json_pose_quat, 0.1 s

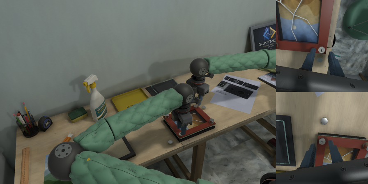R 686 -43 73, -1 0 -100, -96 -29 1, 33. L 558 137 73, 0 0 -100, -99 16 0, 33. Camera -35 563 844, 75 -29 -60, -42 -90 -9
{"right": {"position": [0.686, -0.043, 0.073], "rotation": [0.002, 0.804, -0.595, -0.003], "gripper": 0.033}, "left": {"position": [0.558, 0.137, 0.073], "rotation": [0.001, 0.649, -0.760, -0.001], "gripper": 0.033}}

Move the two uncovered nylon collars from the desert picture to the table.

{"right": {"position": [0.686, -0.043, 0.068]}, "left": {"position": [0.558, 0.137, 0.068], "rotation": [0.001, 0.650, -0.760, -0.001]}}
